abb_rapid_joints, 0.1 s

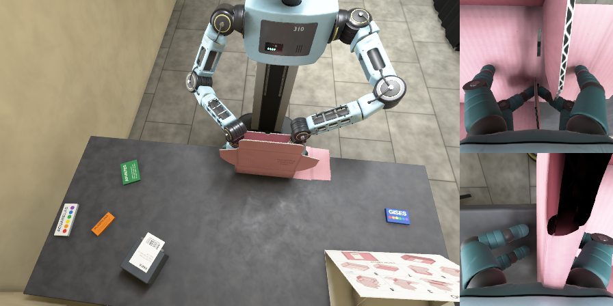R joints 20 27 -40 100 34 -96 -49, 418 -152 747, 1 2 -100, 0 100 2, 19, tips 19 -17 109, 19 18 109, -19 18 109, -19 -18 109. L joints 78 29 -111 101 66 -67 -10, 424 92 768, 11 3 -99, 0 100 3, 112, tips 18 66 131, 19 -70 129, -19 -6 125, -19 7 125. Torso joints 691. Base. Camera 961 -89 1807, -47 -8 -88, -12 99 -3
T_ROB_R: MoveAbsJ [20.0,26.9,-40.3,100.1,34.1,-96.4,-49.2], vmax, fine, tool0;
T_ROB_R: g_MoveTo 18.9;
T_ROB_R: Set_thumb [18.5,-17.2,108.8];
T_ROB_R: Set_index [18.6,17.9,109.2];
T_ROB_R: Set_middle [-18.6,17.9,109.1];
T_ROB_R: Set_ring [-18.6,-17.7,108.9];
T_ROB_L: MoveAbsJ [77.6,29.3,-110.7,100.8,66.3,-67.1,-10.1], vmax, fine, tool0;
T_ROB_L: g_MoveTo 111.7;
T_ROB_L: Set_thumb [18.2,66.1,131.0];
T_ROB_L: Set_index [18.6,-69.9,129.2];
T_ROB_L: Set_middle [-18.6,-6.2,124.7];
T_ROB_L: Set_ring [-18.6,7.2,125.0];
Set_torso [690.9];
Set_base [0.0,0.0,0.0];

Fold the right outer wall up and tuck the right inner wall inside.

T_ROB_R: MoveAbsJ [19.9,26.2,-41.6,98.1,32.7,-95.5,-49.1], vmax, fine, tool0;
T_ROB_R: g_MoveTo 18.5;
T_ROB_R: Set_thumb [18.5,-17.6,108.6];
T_ROB_R: Set_index [18.6,17.5,108.9];
T_ROB_R: Set_middle [-18.6,17.3,108.9];
T_ROB_R: Set_ring [-18.6,-17.4,108.5];
T_ROB_L: MoveAbsJ [77.6,28.9,-110.6,99.9,67.0,-67.1,-10.9], vmax, fine, tool0;
T_ROB_L: Set_thumb [18.5,66.2,131.4];
T_ROB_L: Set_index [18.6,-65.9,131.5];
T_ROB_L: Set_middle [-18.6,-22.2,131.8];
T_ROB_L: Set_ring [-18.6,23.2,132.0];
Set_torso [689.7];
Set_base [0.0,0.1,0.0];
